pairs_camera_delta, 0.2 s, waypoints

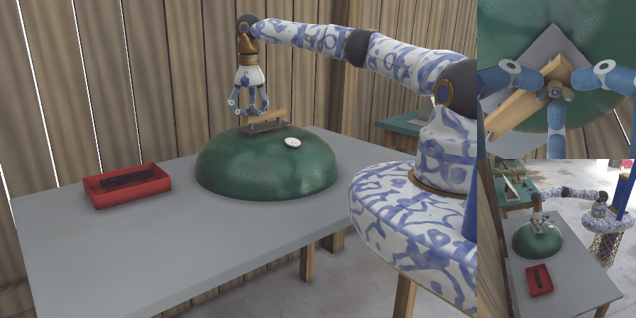R 36 -135 1156, 3 93 36, -77 -21 61, 29, tips 0 -21 133, 20 11 133, -20 12 133. Base. Camera 481, -3 -93 -36

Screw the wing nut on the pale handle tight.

position x=+0 y=+1 z=+0 rotation rx=+0.0 ry=+0.7 rz=+0.3 grip=-1 thumb thumb_x=+0 thumb_y=+0 thumb_z=-1 index index_x=-2 index_y=-1 index_z=-1 middle middle_x=+2 middle_y=-2 middle_z=-1 | base forward=+0 left=+0 turn_left=+0.0
